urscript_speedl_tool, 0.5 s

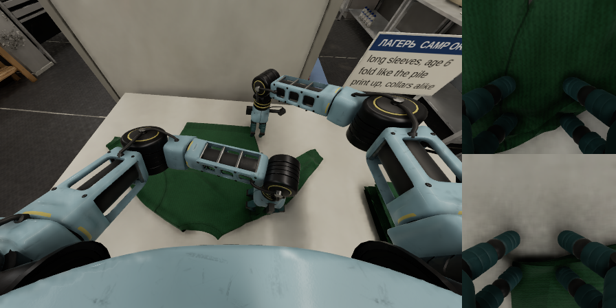R 110 509 447, 0 100 0, -10 0 -99, 31, tips 19 -24 131, 19 24 131, -19 23 131, -19 -24 132. L 103 510 133, -1 100 0, 99 1 -10, 39, tips 18 28 131, 19 -28 131, -19 -28 131, -19 28 131. Base. Head 0 57. Camera 527, 0 84 54, 100 0 0

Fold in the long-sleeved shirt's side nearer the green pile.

speedl(in_tool([-0.002, 0.003, 0.004, 0.00, 0.00, 0.00]), a=5) # right
rq_move(203) # right
set_thumb([0.000, 0.009, 0.000]) # right
set_index([0.000, -0.008, 0.000]) # right
set_middle([0.000, -0.007, -0.001]) # right
set_ring([0.000, 0.008, 0.000]) # right
speedl(in_tool([-0.001, -0.004, 0.004, 0.00, 0.00, 0.00]), a=5) # left
rq_move(212) # left
set_thumb([0.000, -0.022, -0.004]) # left
set_index([0.000, 0.033, -0.008]) # left
set_middle([0.000, 0.033, -0.009]) # left
set_ring([0.000, -0.032, -0.008]) # left
set_base([0.000, 0.000, 0.000])
set_head([0.00, 0.00])
